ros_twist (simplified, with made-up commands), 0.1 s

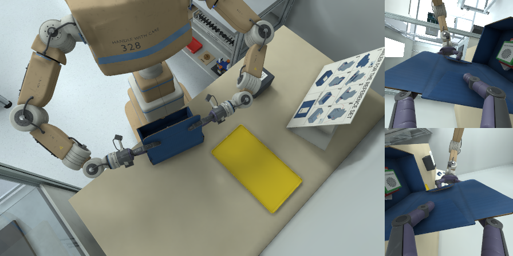R 466 -133 998, 9 100 -3, 25 1 97, 60, tips 0 -37 146, 0 39 147. L 467 6 998, 7 -100 -3, -25 1 -97, 61, tips 0 38 146, 0 -39 147. Base. Camera 774 -130 1860, -33 15 -93, 45 89 -1

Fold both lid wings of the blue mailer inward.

right_twist: {linear: {x: -0.006, y: 0.000, z: 0.001}, angular: {x: 0.02, y: -0.09, z: 0.09}}
right_gripper: {position: 0.060}
right_thumb: {thumb_x: 0.000, thumb_y: 0.000, thumb_z: 0.000}
right_index: {index_x: 0.000, index_y: 0.000, index_z: 0.000}
left_twist: {linear: {x: -0.004, y: -0.003, z: -0.005}, angular: {x: -0.01, y: -0.08, z: -0.01}}
left_gripper: {position: 0.060}
left_thumb: {thumb_x: 0.000, thumb_y: 0.009, thumb_z: -0.013}
left_index: {index_x: 0.000, index_y: 0.000, index_z: 0.000}
cmd_vel: {linear: {x: 0.000, y: 0.000}, angular: {z: 0.00}}
